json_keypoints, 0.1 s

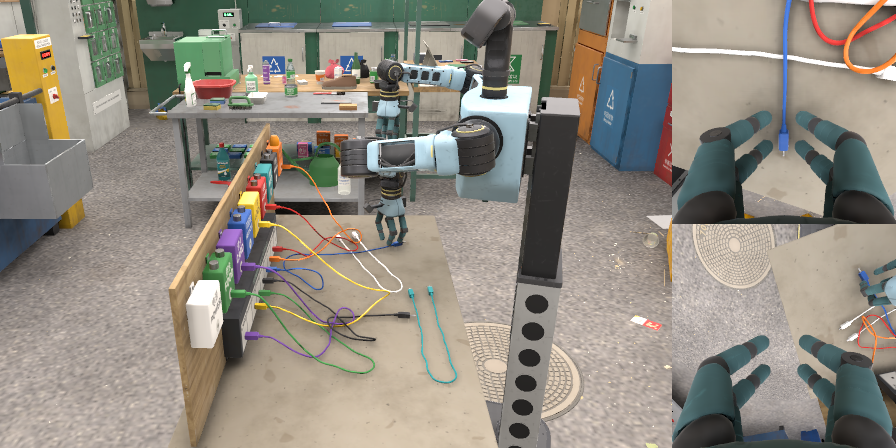R 401 -332 1116, 2 0 -100, 0 100 0, 30, tips 18 -23 131, 19 24 131, -19 23 131, -19 -24 131. L 324 -88 884, -1 -1 -100, 70 -71 0, 24, tips 19 20 131, 19 -20 131, -19 -20 131, -19 20 131. Base. Camera -51 1533 1657, 29 -87 -40, -95 -32 -1
{"right": {"points": [398.1, -331.6, 1235.7, 400.7, -356.6, 1115.7, 400.9, -306.6, 1115.7], "thumb": [18.4, -22.7, 130.7], "index": [18.6, 23.5, 130.9], "middle": [-18.6, 23.1, 131.1], "ring": [-18.6, -23.5, 131.0]}, "left": {"points": [325.1, -86.3, 1003.9, 338.9, -103.2, 883.8, 308.1, -71.9, 883.9], "thumb": [18.6, 19.6, 130.9], "index": [18.6, -20.4, 131.3], "middle": [-18.6, -20.3, 131.3], "ring": [-18.6, 20.4, 131.1]}, "base": [0.0, 0.0, 0.000]}

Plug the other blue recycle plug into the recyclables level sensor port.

{"right": {"points": [398.2, -331.4, 1235.7, 400.9, -356.6, 1115.7, 401.0, -306.4, 1115.7], "index": [18.6, 23.8, 130.7], "middle": [-18.6, 23.1, 131.2], "ring": [-18.6, -23.5, 131.1]}, "left": {"points": [326.1, -85.6, 986.3, 336.1, -99.9, 866.3, 312.4, -74.6, 866.3], "thumb": [18.6, 14.6, 130.9], "index": [18.6, -14.4, 131.3], "middle": [-18.6, -15.3, 131.3], "ring": [-18.6, 15.4, 131.1]}, "base": [-0.1, 0.1, 0.000]}
